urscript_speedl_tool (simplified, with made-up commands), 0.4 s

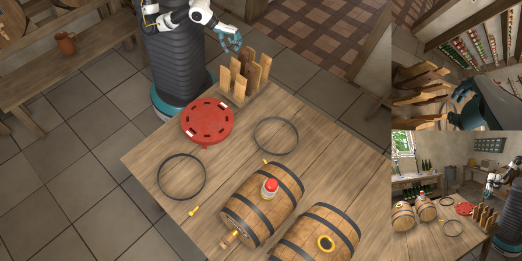R 116 867 951, 20 90 -39, 97 -12 22, 25, tips 15 27 125, 24 67 125, 6 67 125, -10 40 66, -22 39 60. Base. Camera 1909, -4 85 52, 100 5 0

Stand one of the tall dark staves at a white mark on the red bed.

speedl(in_tool([-0.049, 0.073, 0.058, -0.23, -0.34, -0.57]), a=5)
rq_move(191)
set_thumb([0.000, 0.000, 0.000])
set_index([0.000, 0.000, 0.000])
set_middle([0.000, 0.000, 0.000])
set_ring([0.000, 0.000, 0.000])
set_little([0.000, 0.000, 0.000])
set_base([0.000, 0.000, 0.000])
